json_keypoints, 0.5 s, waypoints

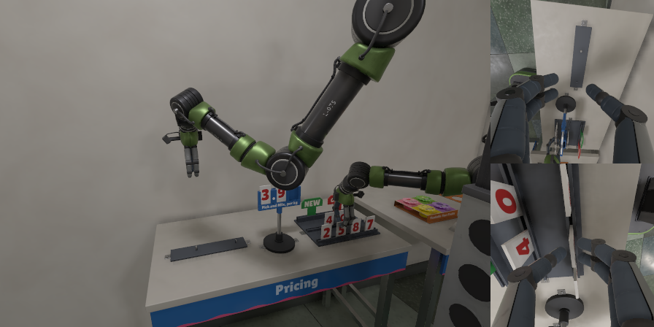R 407 64 823, 0 0 -100, -100 -9 0, 14, tips 0 -16 146, 12 15 147, -12 15 147. L 413 641 1090, 0 0 -100, 100 9 0, 38, tips 0 28 146, 12 -27 147, -12 -27 147. Base. Camera -411 597 1337, 95 -16 -27, -18 -98 -3
{"right": {"points": [406.7, 63.5, 942.6, 423.7, 65.1, 822.6, 389.5, 62.0, 822.6], "thumb": [0.0, -16.5, 145.9], "index": [11.5, 15.4, 147.1], "middle": [-11.5, 14.6, 146.8]}, "left": {"points": [413.0, 641.4, 1210.4, 441.8, 643.9, 1090.4, 384.4, 638.5, 1090.4], "thumb": [0.0, 27.9, 145.6], "index": [11.5, -26.9, 146.9], "middle": [-11.5, -26.9, 146.6]}, "base": [0.0, 0.0, 0.000]}

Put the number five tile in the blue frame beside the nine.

{"right": {"points": [406.8, 63.7, 940.7, 416.7, 64.7, 820.7, 396.7, 62.9, 820.7], "thumb": [0.0, -6.6, 145.0], "index": [11.5, 5.0, 146.2], "middle": [-11.5, 5.2, 146.0]}, "left": {"points": [413.2, 641.3, 1210.5, 441.9, 643.8, 1090.5, 384.5, 638.4, 1090.5], "thumb": [0.0, 27.8, 145.6], "index": [11.5, -27.6, 146.8], "middle": [-11.5, -26.9, 146.5]}}
